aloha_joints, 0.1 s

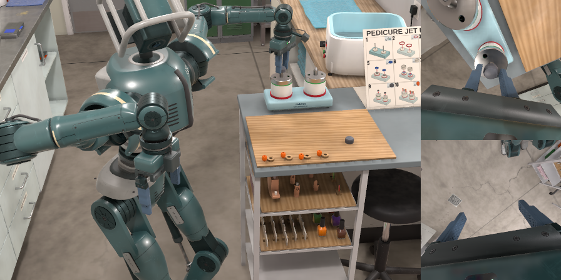R joints 14 111 10 120 -59 100 -148, 299 -376 292, 0 0 -100, 0 100 0, 110. L joints 80 119 -77 101 96 -93 152, 201 617 157, 0 0 -100, -20 -98 0, 36. Torso joints 426. Base. Camera 873 -1181 1040, -41 74 -53, 89 46 -4
[1.390, 2.072, -1.349, 1.762, 1.669, -1.619, 2.647, 0.33, 0.244, 1.945, 0.179, 2.094, -1.034, 1.742, -2.585, 1.00, 0.426, 0.000, 0.000, 0.000]

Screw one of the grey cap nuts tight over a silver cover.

[1.388, 2.076, -1.348, 1.767, 1.670, -1.612, 2.695, 0.33, 0.243, 1.944, 0.179, 2.094, -1.034, 1.741, -2.585, 1.00, 0.426, 0.000, 0.000, 0.000]
